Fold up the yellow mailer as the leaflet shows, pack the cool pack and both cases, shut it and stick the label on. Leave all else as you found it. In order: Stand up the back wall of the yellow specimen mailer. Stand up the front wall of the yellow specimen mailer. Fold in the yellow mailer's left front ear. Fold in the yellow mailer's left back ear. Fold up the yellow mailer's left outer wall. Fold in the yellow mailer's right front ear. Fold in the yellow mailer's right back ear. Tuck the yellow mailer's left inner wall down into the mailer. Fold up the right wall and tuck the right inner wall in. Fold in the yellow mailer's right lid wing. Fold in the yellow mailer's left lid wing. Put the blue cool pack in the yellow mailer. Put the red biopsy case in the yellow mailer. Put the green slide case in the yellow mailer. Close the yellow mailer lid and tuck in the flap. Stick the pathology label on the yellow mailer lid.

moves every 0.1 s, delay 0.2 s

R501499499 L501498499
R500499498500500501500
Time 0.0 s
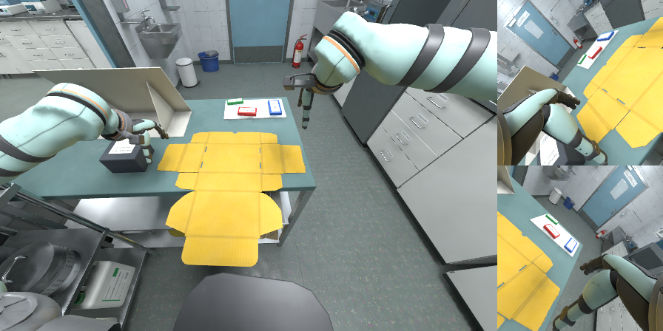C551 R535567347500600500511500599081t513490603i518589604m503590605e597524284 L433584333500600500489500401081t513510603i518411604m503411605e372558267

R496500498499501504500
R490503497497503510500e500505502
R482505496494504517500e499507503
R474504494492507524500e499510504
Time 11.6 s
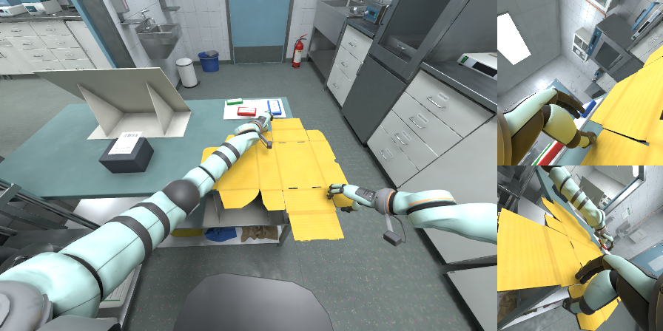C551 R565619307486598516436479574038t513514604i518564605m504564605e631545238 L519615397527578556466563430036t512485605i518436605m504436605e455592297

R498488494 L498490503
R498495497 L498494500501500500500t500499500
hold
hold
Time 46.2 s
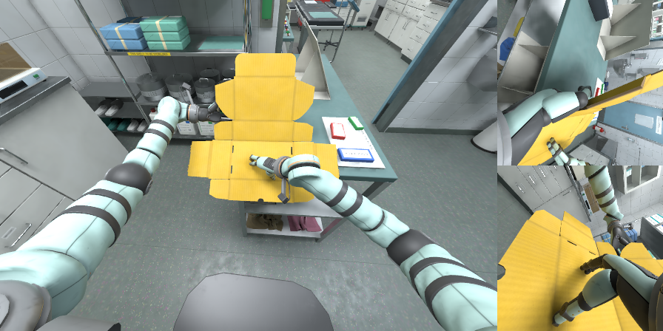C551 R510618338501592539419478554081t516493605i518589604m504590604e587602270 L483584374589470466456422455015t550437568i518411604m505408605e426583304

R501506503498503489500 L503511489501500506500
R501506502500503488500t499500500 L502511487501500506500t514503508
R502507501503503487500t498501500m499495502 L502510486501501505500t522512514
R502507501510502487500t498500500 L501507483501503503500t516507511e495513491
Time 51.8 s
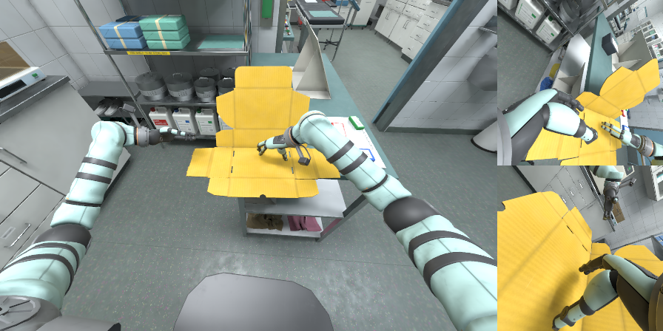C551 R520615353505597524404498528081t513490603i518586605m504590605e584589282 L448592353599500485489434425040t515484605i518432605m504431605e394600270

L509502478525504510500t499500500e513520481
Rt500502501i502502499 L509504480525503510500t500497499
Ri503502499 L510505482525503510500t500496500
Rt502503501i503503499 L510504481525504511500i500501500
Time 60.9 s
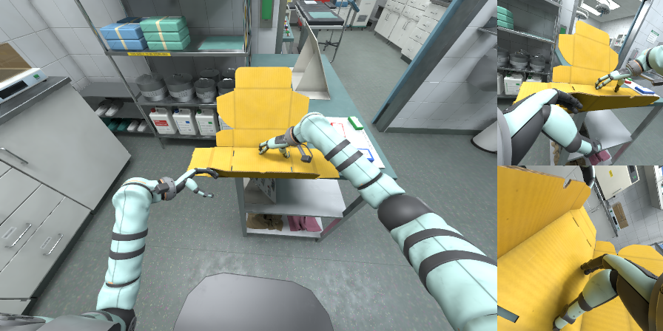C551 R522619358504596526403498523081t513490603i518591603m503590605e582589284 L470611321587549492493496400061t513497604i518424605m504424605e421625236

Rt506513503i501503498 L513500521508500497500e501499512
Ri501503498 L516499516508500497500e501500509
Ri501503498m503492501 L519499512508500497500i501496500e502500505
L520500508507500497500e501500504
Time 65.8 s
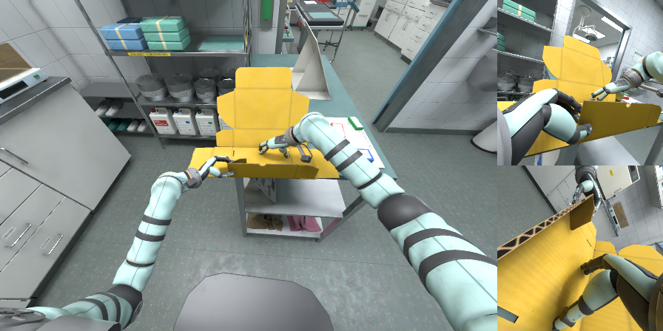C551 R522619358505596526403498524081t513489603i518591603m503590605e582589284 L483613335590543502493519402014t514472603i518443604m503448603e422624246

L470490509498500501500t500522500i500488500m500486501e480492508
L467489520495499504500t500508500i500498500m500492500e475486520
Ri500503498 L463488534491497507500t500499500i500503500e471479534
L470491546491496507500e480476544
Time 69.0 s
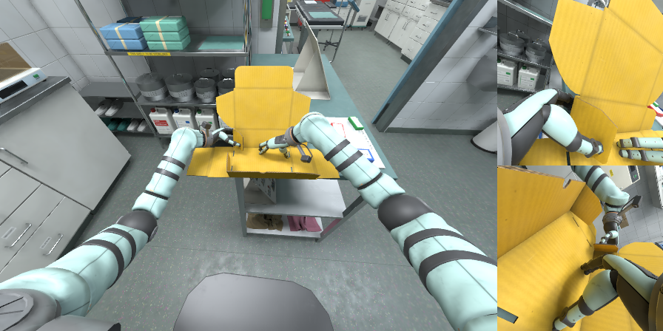C551 R522619357505596526403498524081t513489603i518591604m503590605e582589284 L488612371592538490499478402062t513499604i518424605m503425605e426607284

Ri501503498 L501499498i500512500m500511500
L501499497t500491500i500503499m500499499
L501499497
Rm502494501 L501499498t501486500i500503499m500500499
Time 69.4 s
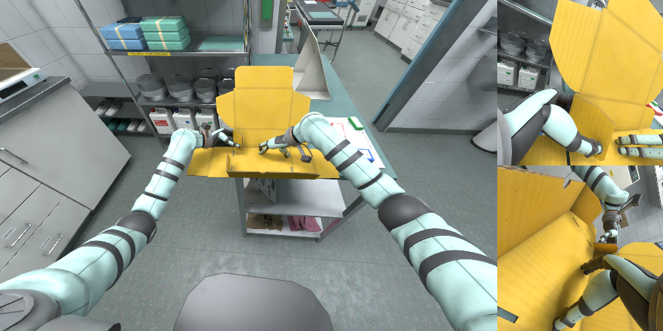C551 R522619357505596526403498524081t513489603i518591604m503590605e582589284 L488612370592538490499478402047t513499604i518438606m503440605e425608283

Li500507499
L500499502i499510499m500505500
L500500503t500492499i499512498m500506500
L500500503t500491499i499512498m500506500
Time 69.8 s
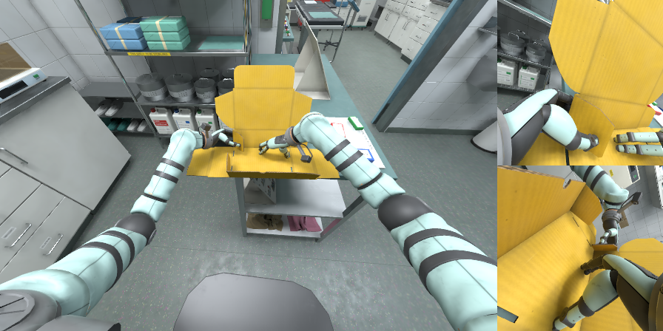C551 R522619357505596526403498524081t513489603i518591603m503590605e582589284 L488612369592538490499478402036t513488604i518439605m503439604e425608283

L500500503t500490498i500511497m500506499
Ri500502498 L500500503t501489498i500511497m500506499
Rt505513503i500502498 L500500503t501490498i500510497m500506499
Rt505512503i500502498 L500500503t501490498i500510497m500505499
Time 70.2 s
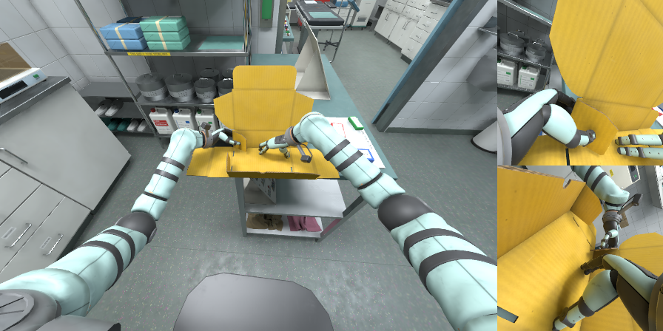C551 R522619357505596526403499524081t513489603i518591603m503590605e582589284 L488612371592538490499478402021t513481604i517448604m503446604e425608284

Rt505511503 L500500502t501491498i500510497m500505499
Rt505510502 Lt500491498m500505499
Ri501503498 Lt500491498i499508498m500505500
Rt505510502i501503498 Lt500491497i499508498m500505499
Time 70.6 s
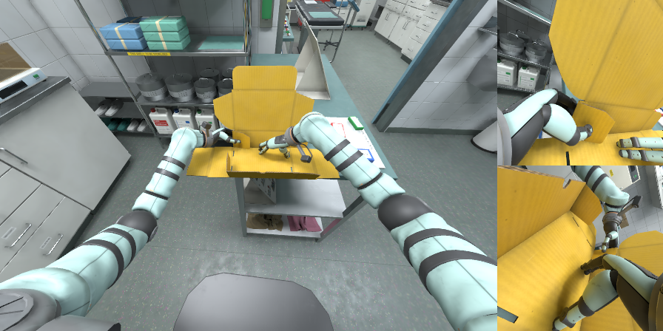C551 R522619357505596526403498524081t513489603i518591604m503590605e582589284 L488612372592538490499478402007t514472602i518454603m503452603e426607284

Lt500496499i499505499m500503499
Rt505509502 L498500499t500498499i500502499m500501499
L496500498t500501500i500500499m500499499
Ri500503498 L494500497i501499499m500499499
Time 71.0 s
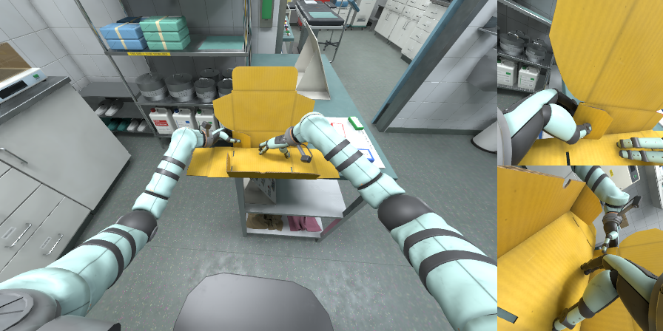C551 R522619357505596526403498524081t513489603i518591604m503590605e582589284 L488612372592538490499478402003t513470602i518456604m503455604e426607284

L493499497t500502500i500498499m500498499
L486498497t500502500m500499500
Rt504508502 L476495498t500503500i500498500m500498500
L469494498t500512501i500487501m500487500
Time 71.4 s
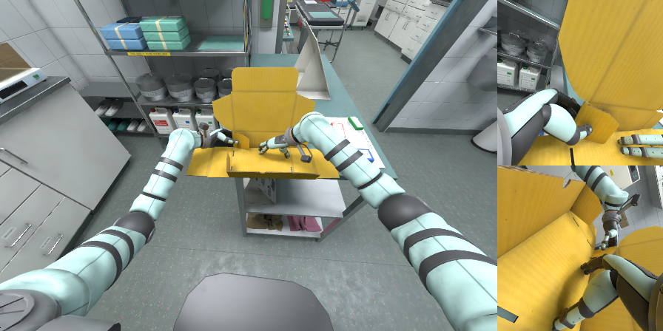C551 R522619357505596526403499524081t513489603i518591603m504590605e582589284 L485612371592538490499478402009t513473603i518452604m503451604e424608283

Ri501502498 L468494497501501501500t500518502i500477501m501480500
Rt504507502i501502498 L468492488507502502500t500522502i500477501m501480501e482504486
Ri501503498 L466491476514504504500t500517501i500484501m501484501e480511473
Ri500503498 L467491466520506505500t500509500i500492500
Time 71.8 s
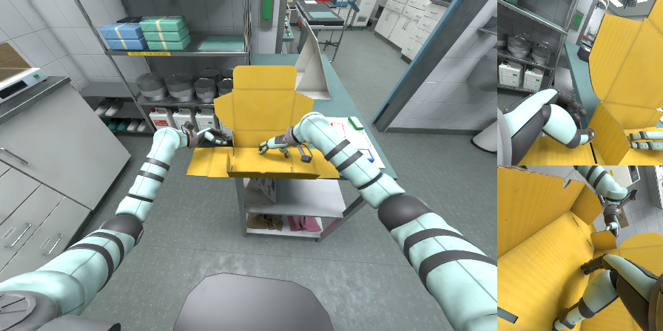C551 R522619357505596526403498524081t513489603i518591604m503589605e582589284 L473610369592539490499479402031t513483604i518440605m503439604e416607281

L469491460523508506500m500495500
Rt505508502 L471491457525508507500
Rt505507502i501503498 L471491457525508507500
Ri501503498m502496502 L472492458525508507500e492510459
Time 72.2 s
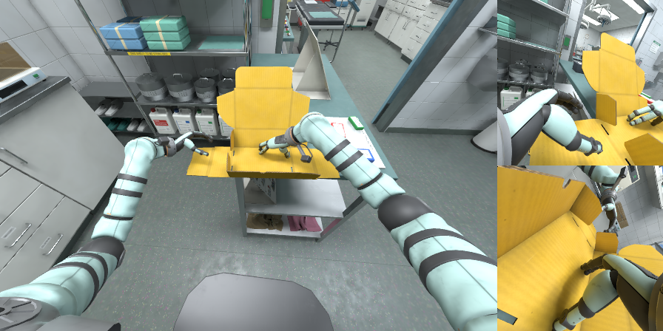C551 R522618357504596526403498524081t512488603i518590604m503589605e582589284 L459606356588548495492506401062t513498605i518424605m504424605e407612266

Ri501503498 L473493458525508506500e497509460
Rt505506501i501503498 L476499462525509506500e501508464
Ri501504498m503496501 L480507467525509507500e507508469
L486519475525508507500e515510476
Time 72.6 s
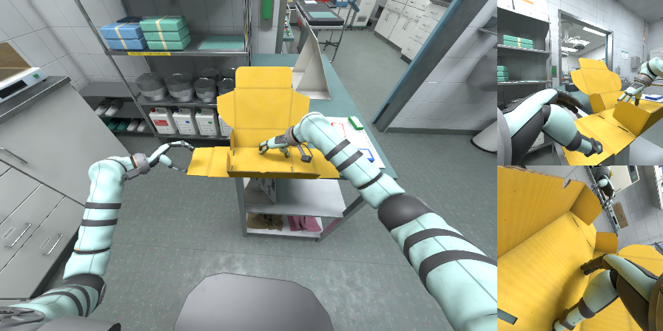C551 R522618358504596526403498523081t512488603i518590604m503589606e582589284 L445603337582557507479541411063t513499605i518423605m504423605e403616248

L492530482524508507500e521512484
Rt505505500 L498540488524508507500
Ri500503498 L502546493525508507500
Ri500503498 L503549495524508507500
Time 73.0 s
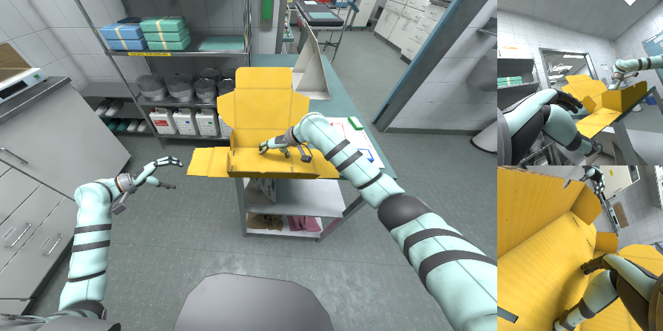C551 R522618358505596526403498524081t512489602i518591603m503590605e582589284 L438611326577560520464567436063t513499605i518423605m504423605e409621237

Rt505506501i500503498 L503549496524507507500
Rm502495501 L507534507517505506500
Rt505506502 L512514522
L512498527
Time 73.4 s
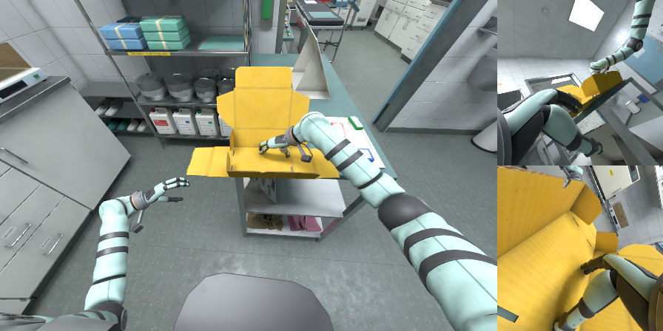C551 R522618358505596526403498524081t513489602i518591603m504590605e582589284 L439632324575557534451582469063t513499605i518423605m504423605e418624237

Ri500503498 L510489523500500501500e506498521
Rt505507502i501503498 L506481514
Ri501503498 L503473507
L504465502499500502500
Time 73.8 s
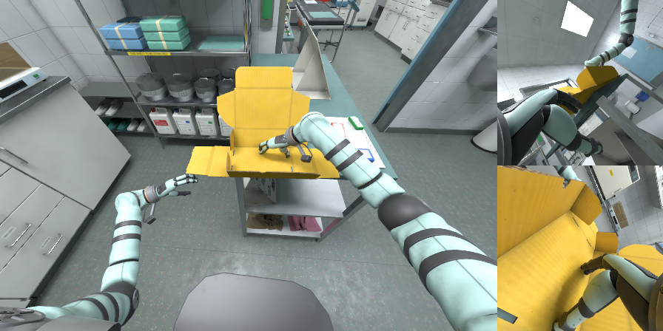C551 R522618358505596526403498524081t513488602i518591603m504589605e582589284 L443634333574557536448582476063t513499605i518423605m504423605e421624247

Ri500503498 L507458500497500505500
Ri500503498 L512455499496500507500
Rt505506501i500503498 L519454499496500508500e489495507
L526458499496500507500e495496511
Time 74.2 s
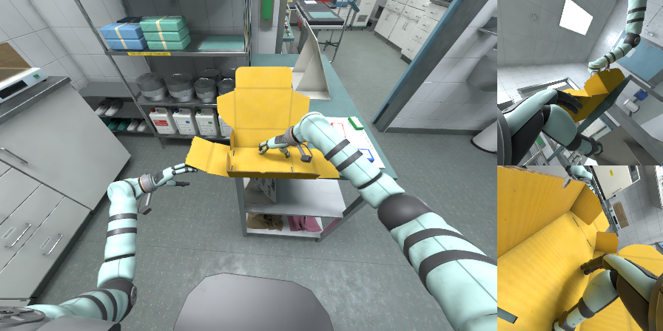C551 R522618358505596526403498524081t513488602i518591603m504589605e582589284 L445620335571561534445579474063t513499605i518423605m504423605e418623248

Ri501503498m502496501 L532464499498500505500
Ri501503498 L537471499499500503500
Ri501502498 L541478499
Ri500502498m502496502 L540486498i499498500e520504509
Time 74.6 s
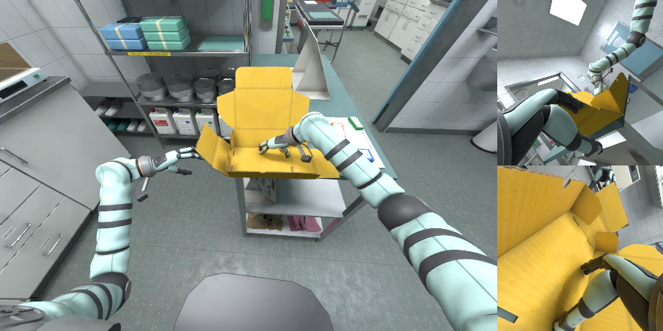C551 R522619358505596526403499524081t513488602i518591603m504590605e582589284 L455603334564570531437571469062t513499605i518424605m504423605e415621252

Ri500502498 L536491498e523505506
Ri500502498 L519496497
Ri501502498 L496499496i500498500
Ri501503498 L480502489i501498500
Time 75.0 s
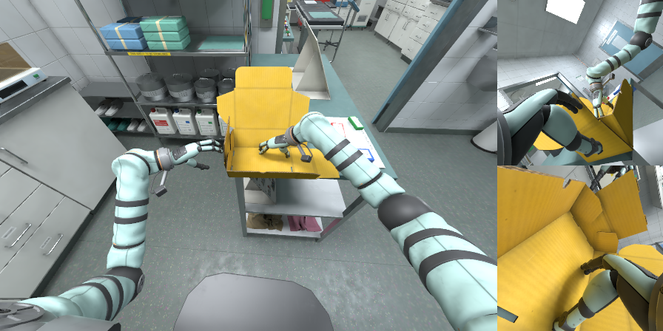C551 R522618358505596526403498524081t513489602i518591603m504590605e582589284 L472596333563571531436570469063t513499605i517424605m504423605e422622256

Ri501503498 L473505480
Rt504506501i500503498 L480505483
Ri500502498 L491502493i500501500
Ri500502498
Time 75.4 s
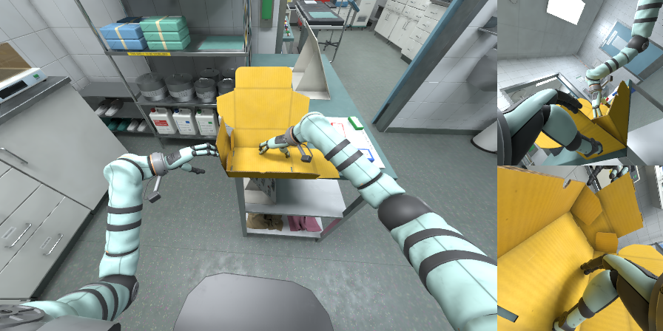C551 R522618358505596526403498523081t513489602i518591603m504590606e582589284 L466597328563571531436571469064t513499605i518422605m504423605e417622250

Ri500502498m502495501
hold
Ri501503498
Ri501503498m502495501
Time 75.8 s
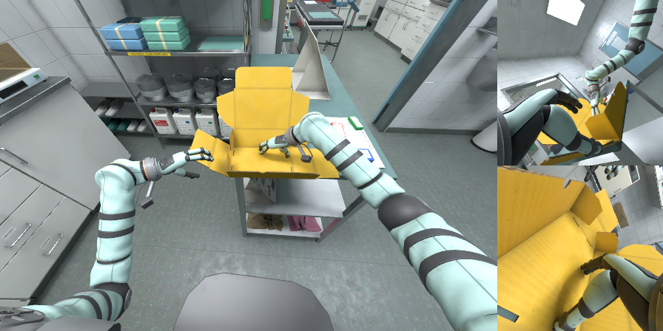C551 R522618358505596526403498524081t513489602i518591604m503590605e582589284 L463597326564571531436571469063t513499605i518423605m504423605e415622248

Rt504506502i501502499 Lt500501500i500499500m500498500
R502493497t501514504i500494501m501492500 L507494500499499506500t500507500i500493500m500493500
R503466494t500514503i500487502m500488500 L517486498497498517500t500512499i500489499m500488500e487490522
R508444489i500488501m499490499 L523480495496497523500i500490499e481482536
R518440481t500519500i500490502m499498500 L524478492497496524500e480474546
R532454473t500499499i500503499m500498500 L529482498497496524500e488468557
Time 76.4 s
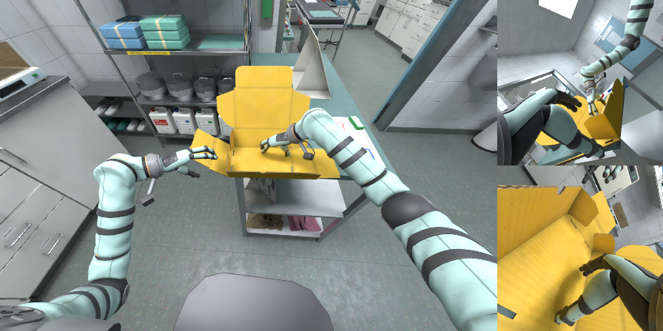C551 R522612356505597525403499523072t514499605i518584606m504582605e584586284 L466595325554578530429562467077t513505605i518416605m503417605e413620251

R546472467t500497499i500500499m500498500 L537488508496495523500m500499500e503462566
R555484465498501502500t500510499i500492499m500492499 L544496520496495522500e522463565
R557488464497503503500t500497500i500502499m500499500 L549503529497497519500e538469556
R548491467493507507500t500501500i500499500m500499500 L548510532498498516500e546477542
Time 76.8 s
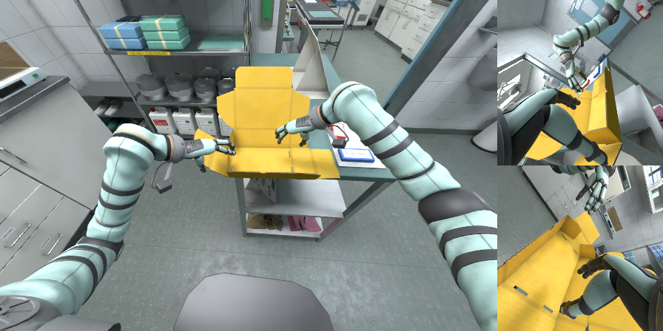C551 R535593346504596526403498523060t513505605i518578606m503578605e600578280 L478589326520594528414531459081t513511603i518412605m503411605e408606276

R533495472488513512500t500492500i500503500m500503501 L543518531498498514500e546485528
R520498478485517515500 L529528526498498510500e534498511
R511501484485518516500m500501500 L512538518
R506502487485517516500 L501544514
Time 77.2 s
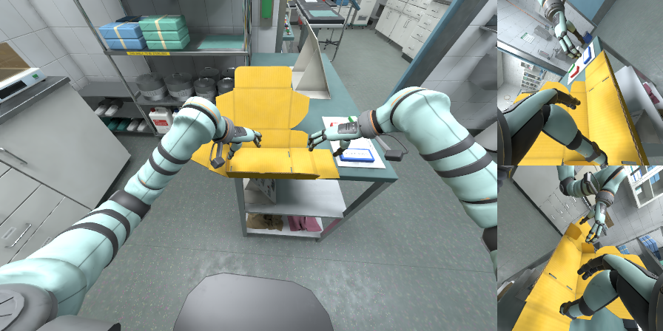C551 R554590332495598517407490535057t513506605i518576606m503575605e615577263 L496594339493597524411505454081t513511603i518412605m503410605e425595295

R504502488485517516500 L498546513
R504503488486518516500 L499541509
R505504488486518515500e505510479 L500532504
R505504488486517516500 L500519500
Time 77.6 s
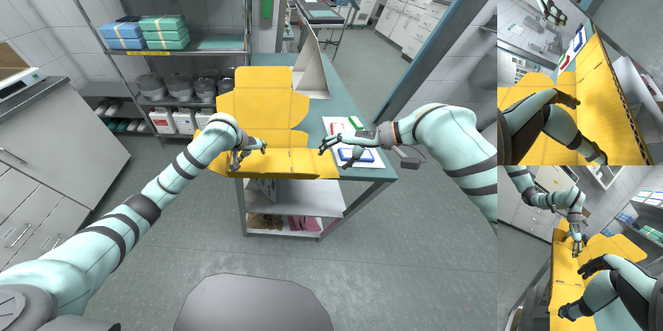C551 R558590325473596499424479562061t513503605i518577606m503576605e621578253 L500611347489597524412502453081t513511603i518412605m503410605e429601291

R505504489486517516500
R504505490486518516500 L498508500
R504505490485518516500 Li502498499
R504504489485517516500 Lt503498501i503498499m501500500
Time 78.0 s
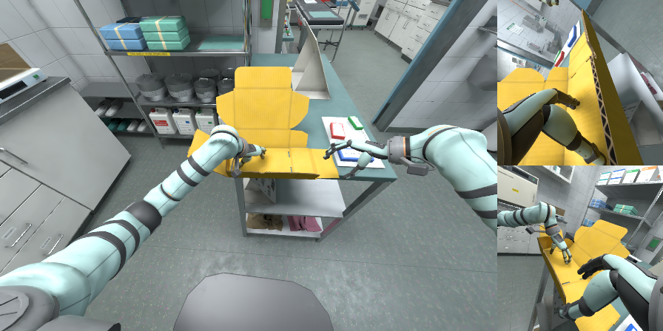C551 R560592321449585490449479583061t513503605i518577606m503576605e623582244 L500619349490596524412502453081t511512603i516412605m503410605e428604289

R504504488486517516500 L498508500t504498501
R503507488486518516500 Li503497499m501500500
R502510488486518516500 Lt504497501m501500500
R498525489489514513500 Lt505497501i503496499
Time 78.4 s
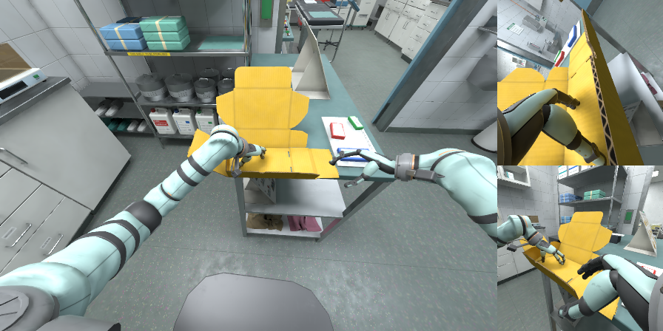C551 R561594316427568490478490597061t513503605i518577606m503576605e626583232 L500619349490596524412502453081t511512603i516413605m503410605e428603289

R492545491493509508500
R492541495496504504500e485527487 Li504497499m501501501
R495518498 Lt506497501
hold
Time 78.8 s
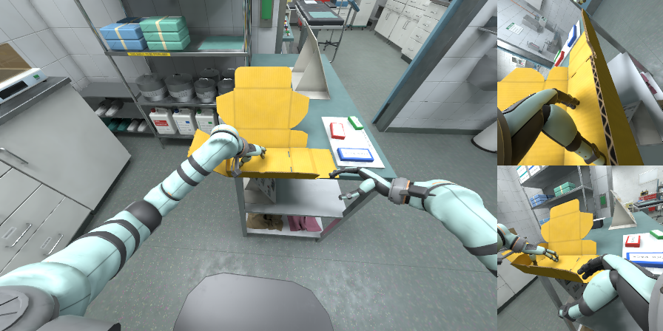C551 R560606311414551498500504600061t513503605i518577606m503576605e623589221 L500619349489596524412502453081t511511603i517410604m503410605e429603290

R499499500 Lt506496502
Li501500500
Lt507495502
R499499501 Li501501500
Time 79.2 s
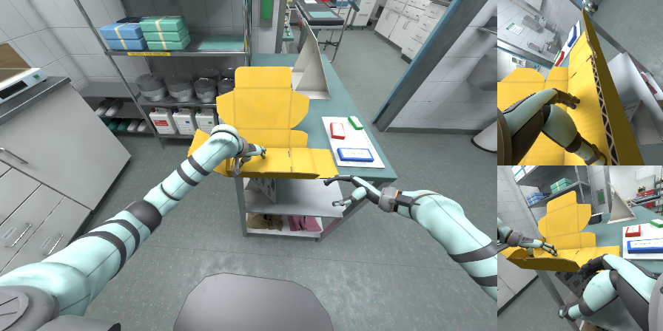C551 R559610311413550497500506600061t513503605i518577606m503576605e621593219 L500619349489596524412502453081t511512603i519409603m503410605e429603290

R498499502 L498508500499500500500i500501501
Li500502501
hold
Lt507495502i500503501
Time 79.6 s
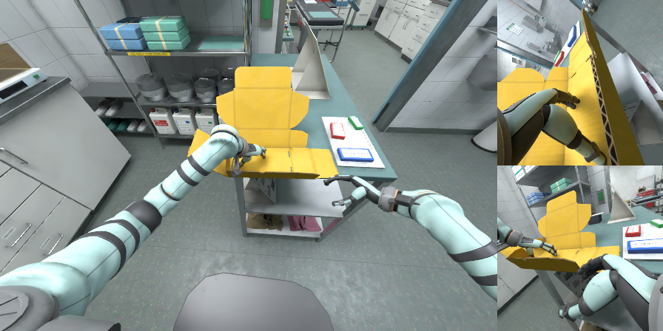C551 R559610311413550497500506600061t513503605i518577606m503576605e621593220 L500619349489596525412502453081t512511603i519409603m504410605e429603290

hold
R496499500 Lt508494502i500503501
R484500501
R472501503
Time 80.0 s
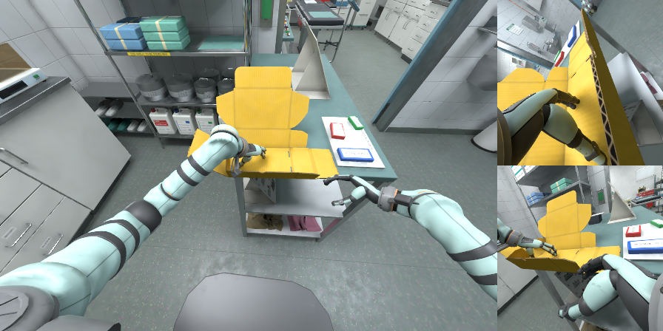C551 R559610311413550497500506600061t513503605i518577606m503576605e621593220 L500619349489596525411502454081t512511603i519409604m504410605e428603290

R473501510 Li499504502m501502501
R481501518501501500500
R490502524504501501500
R495502526508500502500
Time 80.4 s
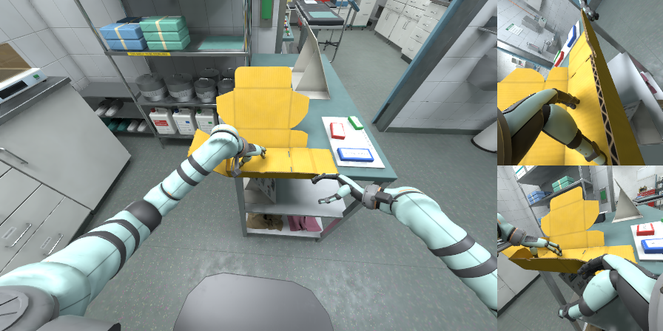C551 R549611314413550498500505600061t513503605i518577606m503576605e619596225 L500619349489596525411502454081t512511603i518410604m504410605e429603290

R494501525509500502500 Lt508493502i500503501
R490500522508500502500i500501499m500501500
R485499518508500502500
R482499513508500502500
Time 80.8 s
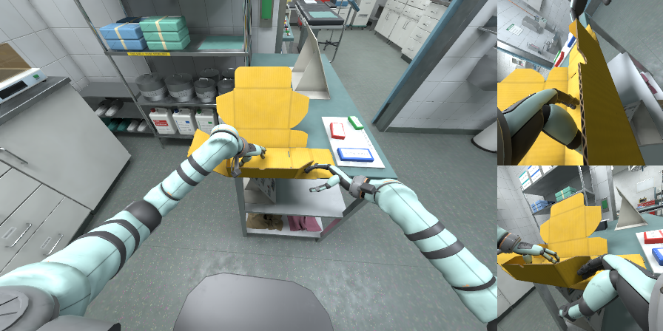C551 R546612325412547503500495600059t513503605i517574606m503576605e613601232 L500618349489596525411502454081t512512603i518411604m504410605e428603290

R481499509508500502500i500504500e480516506 Lt509492502
R480500507506500502500i501504500
R479500504503500502500
R479500500 Lt509491502
